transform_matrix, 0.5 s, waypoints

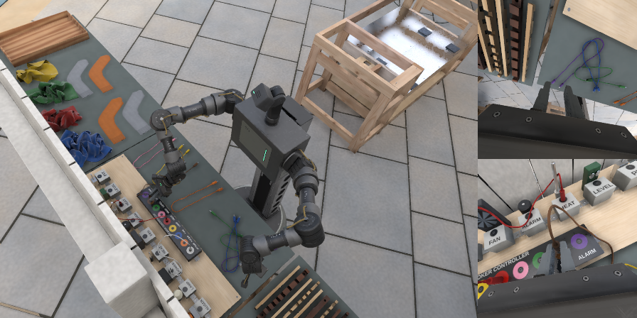R 622 -208 91, 70 -16 -70, -23 -97 0, 12. L 465 429 242, -33 -6 -94, 17 -98 0, 27. Base. Camera 923 640 1745, -41 -38 -83, -77 63 9
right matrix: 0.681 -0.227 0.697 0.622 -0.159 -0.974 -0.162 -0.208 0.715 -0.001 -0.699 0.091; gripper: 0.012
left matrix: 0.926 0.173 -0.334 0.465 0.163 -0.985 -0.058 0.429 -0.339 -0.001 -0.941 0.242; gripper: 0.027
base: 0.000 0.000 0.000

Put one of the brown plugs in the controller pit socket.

right matrix: 0.689 -0.226 0.689 0.623 -0.158 -0.974 -0.162 -0.208 0.708 0.003 -0.707 0.077; gripper: 0.000
left matrix: 0.926 0.173 -0.335 0.465 0.163 -0.985 -0.058 0.429 -0.340 -0.001 -0.941 0.242
base: 0.000 0.000 -0.001
